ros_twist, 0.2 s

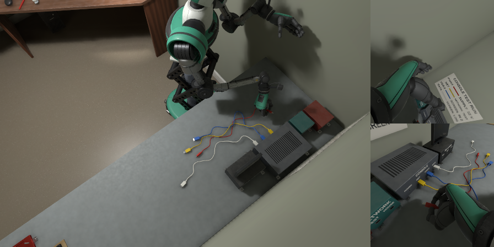R 507 -229 56, 54 -1 -84, -31 -93 -19, 1, tips 18 34 106, 19 56 108, 7 45 63, -10 43 56, -22 42 51. L 476 9 436, 50 -86 -12, -85 -51 11, 96, tips 15 12 123, 21 -106 124, 4 -106 125, -13 -107 122, -28 -104 102. Base. Camera 324 -968 1465, -17 35 -92, 95 32 -6

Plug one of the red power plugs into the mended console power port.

right_twist: {linear: {x: 0.041, y: -0.064, z: -0.085}, angular: {x: 0.14, y: 0.12, z: -0.89}}
right_gripper: {position: 0.000}
right_thumb: {thumb_x: -0.004, thumb_y: -0.004, thumb_z: -0.001}
right_index: {index_x: 0.000, index_y: 0.000, index_z: 0.000}
right_middle: {middle_x: 0.000, middle_y: 0.000, middle_z: 0.000}
right_ring: {ring_x: 0.000, ring_y: 0.000, ring_z: 0.000}
right_little: {little_x: 0.000, little_y: 0.000, little_z: 0.000}
left_twist: {linear: {x: 0.000, y: 0.000, z: 0.000}, angular: {x: 0.00, y: 0.00, z: 0.00}}
left_gripper: {position: 0.096}
left_thumb: {thumb_x: 0.000, thumb_y: 0.000, thumb_z: 0.000}
left_index: {index_x: 0.000, index_y: 0.000, index_z: 0.000}
left_middle: {middle_x: 0.000, middle_y: 0.000, middle_z: 0.000}
left_ring: {ring_x: 0.000, ring_y: 0.000, ring_z: 0.000}
left_little: {little_x: 0.000, little_y: 0.000, little_z: 0.000}
cmd_vel: {linear: {x: 0.000, y: 0.000}, angular: {z: 0.00}}
